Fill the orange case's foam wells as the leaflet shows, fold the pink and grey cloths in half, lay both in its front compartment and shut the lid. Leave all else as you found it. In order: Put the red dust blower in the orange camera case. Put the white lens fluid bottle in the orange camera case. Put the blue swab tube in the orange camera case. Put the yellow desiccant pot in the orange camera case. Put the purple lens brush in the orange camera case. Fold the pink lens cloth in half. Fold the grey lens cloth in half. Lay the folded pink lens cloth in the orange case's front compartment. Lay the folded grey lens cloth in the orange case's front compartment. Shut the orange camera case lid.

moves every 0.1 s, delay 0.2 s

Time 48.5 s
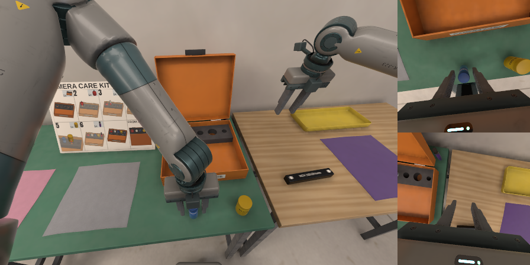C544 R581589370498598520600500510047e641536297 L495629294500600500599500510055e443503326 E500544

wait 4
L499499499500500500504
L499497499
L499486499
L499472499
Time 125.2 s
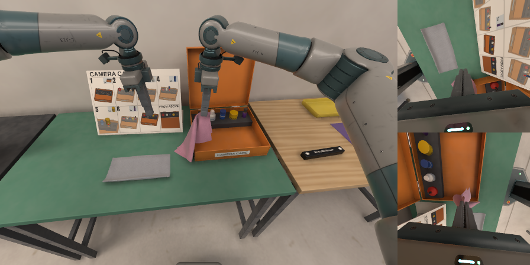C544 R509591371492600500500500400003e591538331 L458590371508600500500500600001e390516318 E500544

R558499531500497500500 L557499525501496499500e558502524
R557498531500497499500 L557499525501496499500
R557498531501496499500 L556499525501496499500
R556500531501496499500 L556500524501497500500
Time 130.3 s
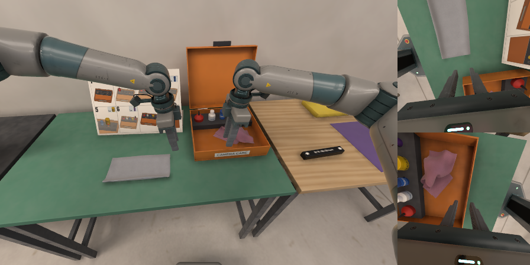C544 R523614352492600500510500400037e606552326 L471614347509600502490499599037e387520318 E500544

R437503472 L437504472e446508459
R437504472 L437503473e449509456
R438504472500500501500 L438504472e448513451
R438503473500500501504 L438503473500501501503e449516447
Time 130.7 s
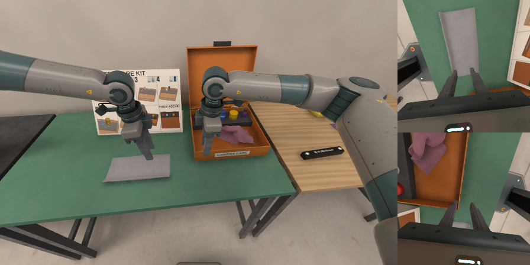C544 R500615343493600499510500400040e587553333 L449616338509600501490500599040e367523303 E500544

R438503473 L438503473e453519444
R440503473 L440503473e458520443
R450503477 L450503477e466520450
R462502482500501501500 L463502482e477514462
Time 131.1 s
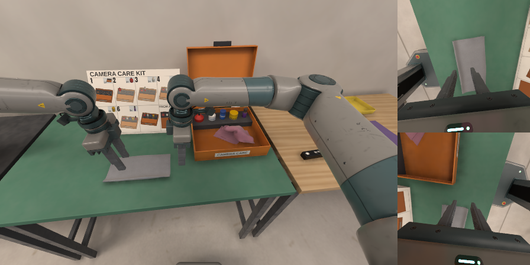C544 R478617334493600499510500400044e565553337 L427617329509600502491499600043e349529283 E500544

R479500490 L479500490499500501500e488508479
hold
hold
hold
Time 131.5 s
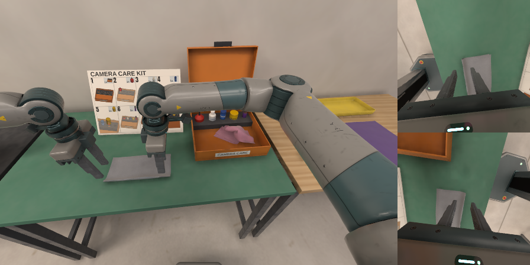C544 R466618329493600499509500400044e556554337 L415618324508600501491500600043e344533273 E500544

hold
hold
hold
L502499499
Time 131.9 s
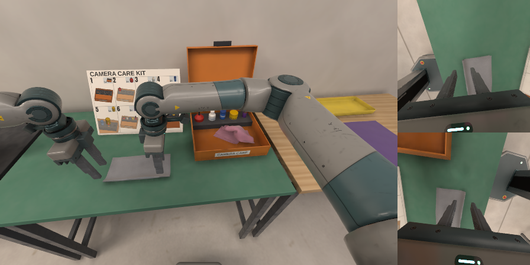C544 R466618329492600499509500400044e555554337 L414618324508600501491500600043e343533273 E500544

R502500499
hold
hold
L501499499
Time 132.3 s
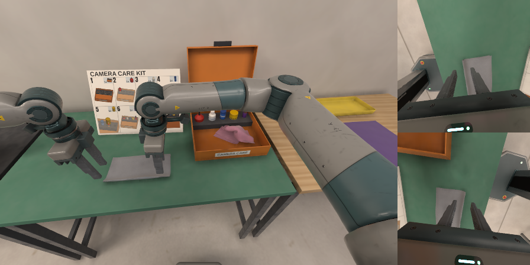C544 R466618329492600499509500400044e556554337 L415618324508600501491500600043e343533273 E500544

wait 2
R513498505 L513499505
R527498511500500500503 L526498510500500500503
R543497519 L543497518
R553498523 L553497522e537481554
R558497525 L559497525
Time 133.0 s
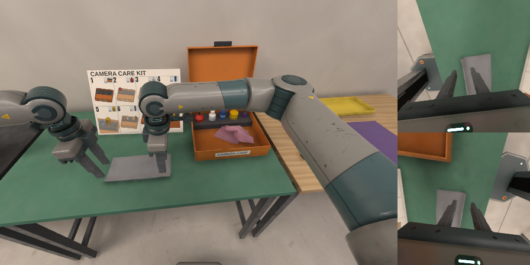C544 R471618331492600499509500400047e564554337 L420618326508600500491500600046e349530281 E500544

R560497525500499500500 L560497525
R560497525 L560496525
R559497525e554497487 L559496525501499499503e551491548
R559497525500500500503 L559497525e552491544
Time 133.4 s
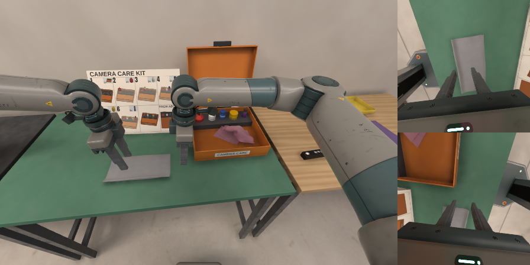C544 R491617340492600499510500400047e583554334 L439617335507600500491501600046e364524301 E500544

R560497525 L560497525e554493541
R561497526 L560497525e555496538
R560497526 L560496526e556499535
R560497526 L560497526e556501532
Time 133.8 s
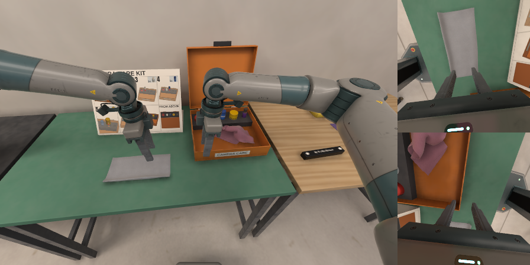C544 R511616349491600499510500400050e602553328 L460617344507600500490500599049e383521315 E500544

R559497525500500499503 L560497525501500499503e557503529
R559497526 L560497525
R559497526 L559497525501500500503
R558497526 L558497525
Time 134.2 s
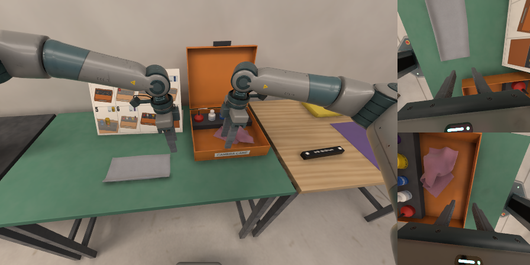C544 R532616358492600499510500400053e615553321 L481616353508600500490500599052e402521326 E500544

R556497524 L555497524
R547497520 L546497520
R535497515 L535497515
R519498508 L519498508
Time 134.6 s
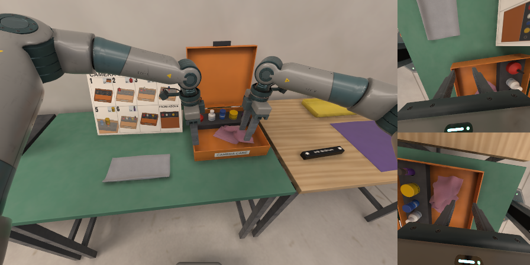C544 R552615367491600499510499400053e625553314 L501615362507600500490500599053e422524332 E500544

hold
hold
L499499499500500499500
hold
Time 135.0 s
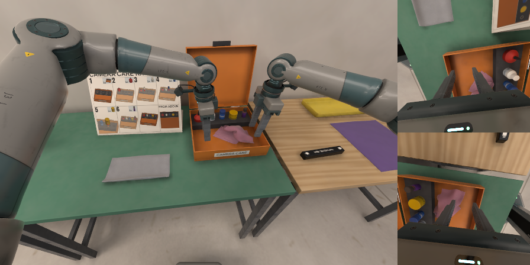C544 R559615370492600499510500400053e626553313 L508615365507600501490500599053e426525333 E500544

hold
hold
hold
R498498499 L498499499
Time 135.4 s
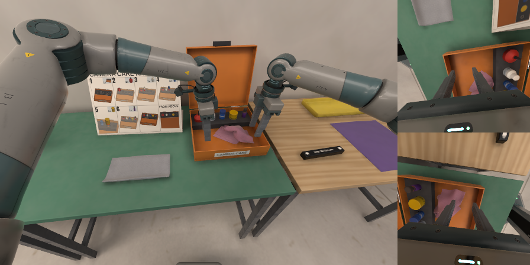C544 R559615370492600499510500400053e626553313 L508615365508600501490500599053e426525333 E500544

R497498499 L497499499
hold
hold
hold
hold
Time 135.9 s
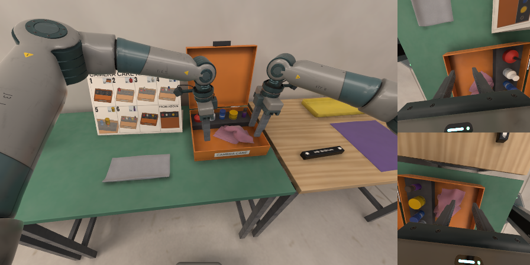C544 R559615371492600499510500400053e626553313 L507615365508600501490500599053e426525333 E500544

R499509500500504500500
R499520501500509500494
R499532502500513500500
R499537502500515500500
R499536502501512500500e497517501
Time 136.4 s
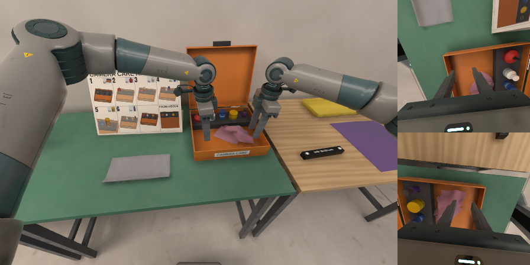C544 R559621371492600499501499400047e626556313 L507615365508600501490500599053e426525333 E500544

R499533501501508500500e497515501
R499527500e497513501
R499523499e497513501
R499514499e498507501
